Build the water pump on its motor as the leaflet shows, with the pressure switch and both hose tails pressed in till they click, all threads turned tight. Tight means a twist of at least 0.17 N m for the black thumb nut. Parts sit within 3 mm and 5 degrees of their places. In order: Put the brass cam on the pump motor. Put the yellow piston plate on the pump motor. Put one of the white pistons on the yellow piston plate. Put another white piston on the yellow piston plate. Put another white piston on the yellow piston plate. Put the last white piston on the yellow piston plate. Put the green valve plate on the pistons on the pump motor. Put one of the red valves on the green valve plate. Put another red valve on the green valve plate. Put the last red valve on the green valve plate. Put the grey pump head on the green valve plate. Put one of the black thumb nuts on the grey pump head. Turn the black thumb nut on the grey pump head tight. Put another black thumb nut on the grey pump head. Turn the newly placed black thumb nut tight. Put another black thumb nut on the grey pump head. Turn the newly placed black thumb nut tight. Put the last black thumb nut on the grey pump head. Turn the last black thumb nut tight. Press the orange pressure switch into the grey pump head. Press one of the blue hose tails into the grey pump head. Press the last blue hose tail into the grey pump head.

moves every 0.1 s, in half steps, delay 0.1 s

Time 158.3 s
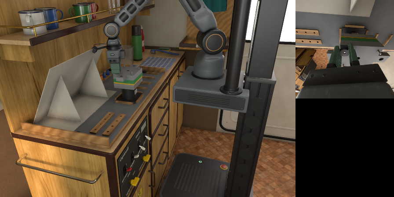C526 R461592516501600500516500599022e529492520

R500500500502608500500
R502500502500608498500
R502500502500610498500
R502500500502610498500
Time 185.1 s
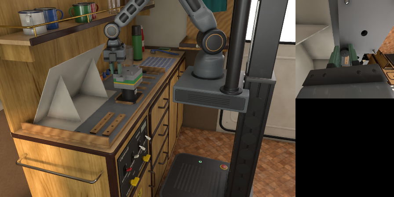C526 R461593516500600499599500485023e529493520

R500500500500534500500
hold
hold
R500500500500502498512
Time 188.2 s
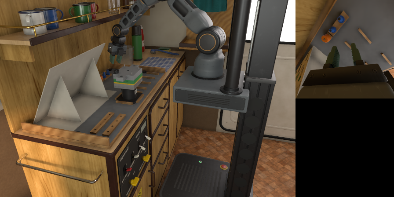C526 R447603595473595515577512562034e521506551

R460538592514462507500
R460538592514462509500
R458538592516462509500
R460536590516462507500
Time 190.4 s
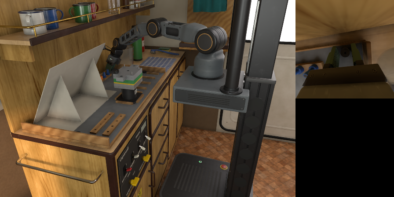C526 R431627633454588515531500595034e513552574

R500498500500500500485
hold
R500500500
hold
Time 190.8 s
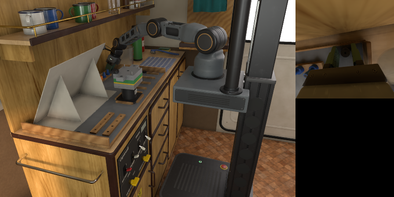C526 R431627633455588515531500595033e513552574

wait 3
R500500500500500500493
R500498500500500500504
R500486500
R502472496
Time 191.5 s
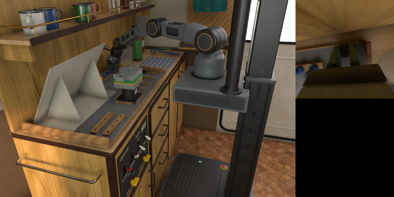C526 R431627633455588515531500595024e513552574

R511458473500494500500
R519450445500488500500
R528450423500484498500
R536458410500482498500
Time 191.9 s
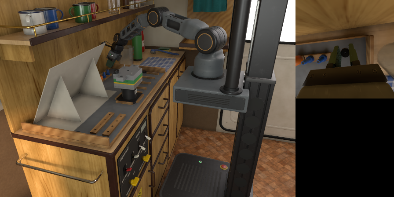C526 R434618625453588513525500597024e514538572

R538462404498480500500
R538460402498480500500
R538460404500478498500
R536462404500478498500
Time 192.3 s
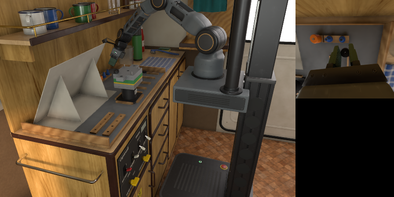C526 R442609605452588506511500599024e519517563

R536462404498480500500
R536460404498480500500
R538460404500478500500
R536460404500478498500
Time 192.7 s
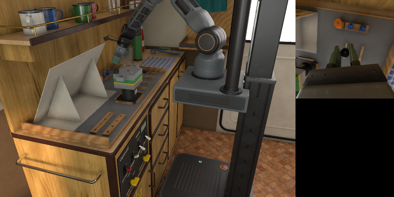C526 R450601585452588499496499600024e526502552

R536460404498478498500
R536460404498480500500
R536462404498480500500
R536462404500478500500
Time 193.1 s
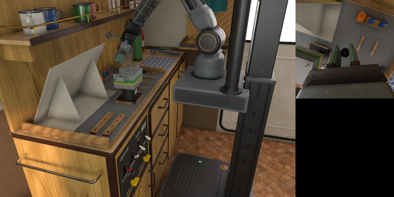C526 R457592564453588492481499598024e535492542

R536460404500478500500
R534460408498480500500
R528468421498484498500
R521476439498486498500
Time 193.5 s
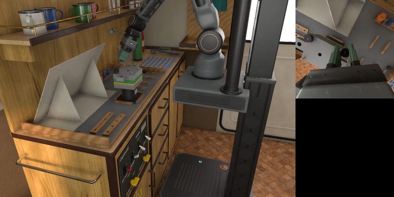C526 R465584544455588485467499594024e546485532

R511486467
R504494490
R500500500500500500500
hold
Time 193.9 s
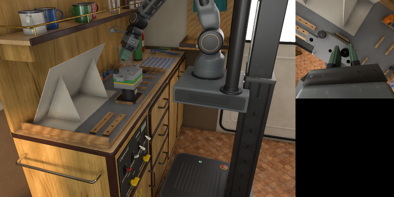C526 R467582538456588482463500593024e551483529

hold
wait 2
R500512500
R500524500
R498526500
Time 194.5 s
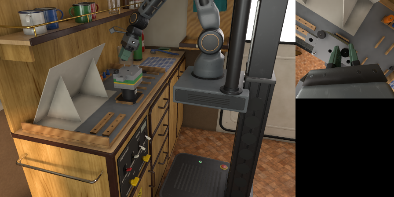C526 R467583538456588482463500593024e550483529

R500518500
R502514500
R500510500
R500506500
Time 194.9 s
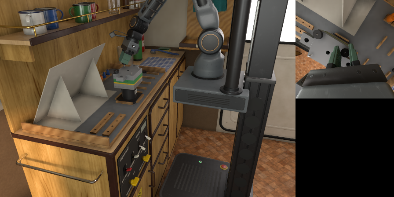C526 R467587538456588483463500593024e547484530

R500502500
hold
hold
R500508500
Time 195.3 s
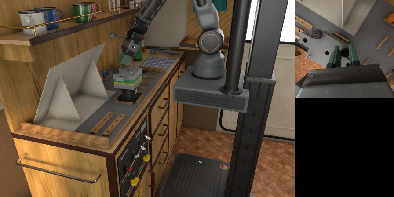C526 R467588538456588483463500593024e546484530

R500514500
R500512500
R502504500
hold
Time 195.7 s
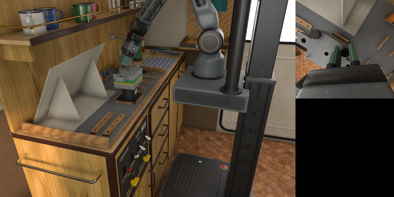C526 R467590538456588482463500593024e545485530

hold
R502504500500500500510
R502504500500500500508
hold
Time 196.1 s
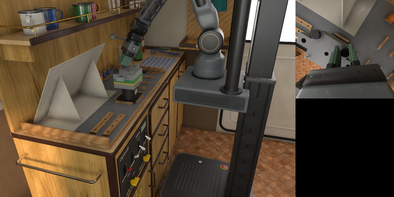C526 R467590538455588482463500593024e545485530

hold
hold
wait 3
R500496500
R500492500
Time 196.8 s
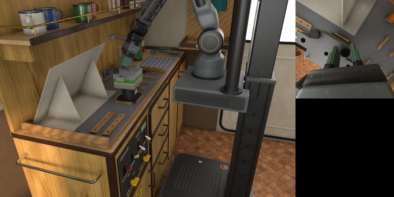C526 R467590538456588482463500593032e545485530

R500486500502496500500
R500480500506488498500
R502482500512476495500
R502492500518464493500
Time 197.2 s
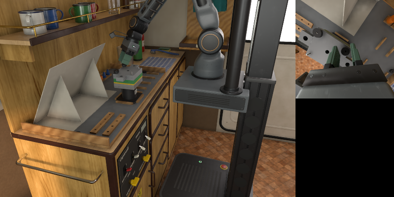C526 R467587538458589482457497590032e547484530

R502500500524450493500
R502502502528440491500
R504502502530436491500
R504504502532434491500
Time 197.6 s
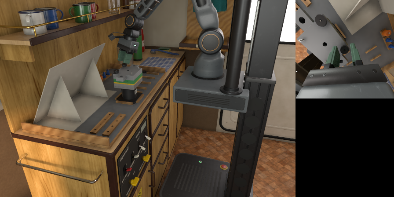C526 R468586538470594485426486566032e546485529

R502506502528430489500
R502508502521428485500
R502512500517430483500
R502512500515436485500
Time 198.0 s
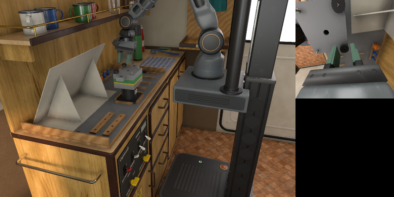C526 R468588539485599492402487517032e542486529

R502512500513444487500
R500510500512452489500
R500506500510462492500
R500504500506474494500
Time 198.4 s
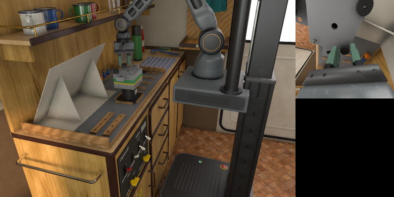C526 R468590538496600498403496476032e537488528

R502506500504486496500
R500508500
R500508500
hold
